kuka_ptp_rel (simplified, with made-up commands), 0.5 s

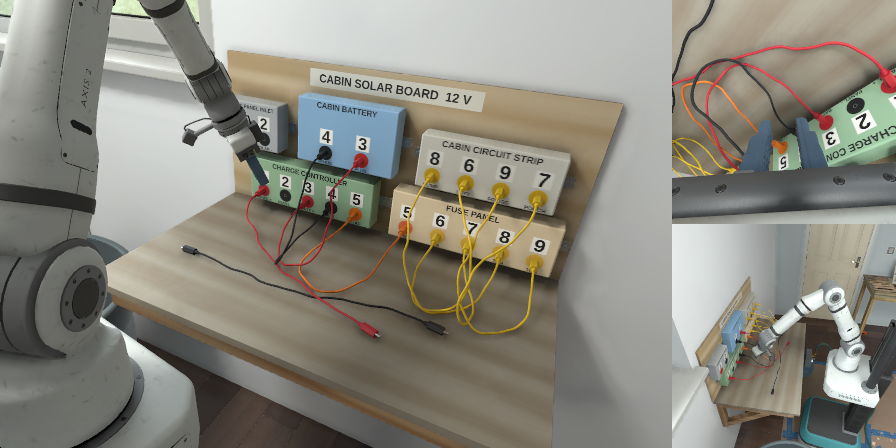R joints -27 26 108 -36 39 87, 583 173 176, 35 -23 -91, 56 83 0, 25. Torso joints 543. Camera -70 -435 547, 75 47 -48, 55 -83 6

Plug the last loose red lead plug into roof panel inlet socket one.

PTP_REL {A1 10.50, A2 -2.72, A3 8.45, A4 -3.59, A5 -1.28, A6 12.38}
